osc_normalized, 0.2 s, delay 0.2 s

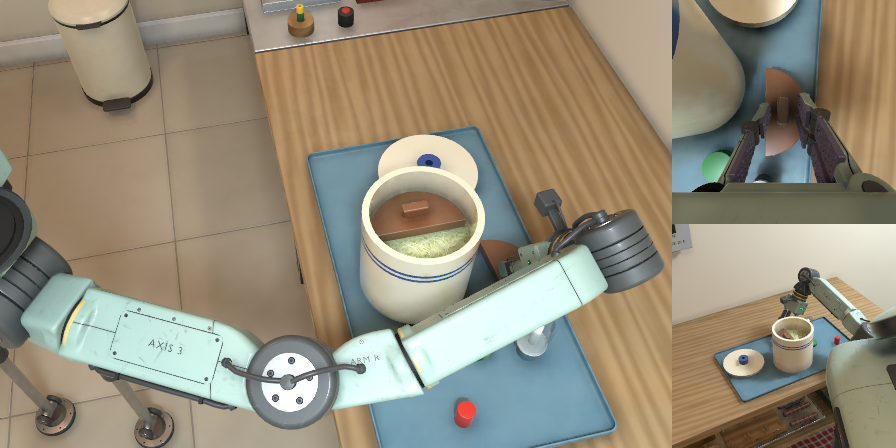R 832 236 53, -24 44 -86, 88 48 0, 34. Camera 691 -310 853, -13 57 -81, 98 21 -1

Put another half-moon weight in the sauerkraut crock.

[-0.001, 0.001, -0.002, 0.000, 0.000, 0.000, 1.00]
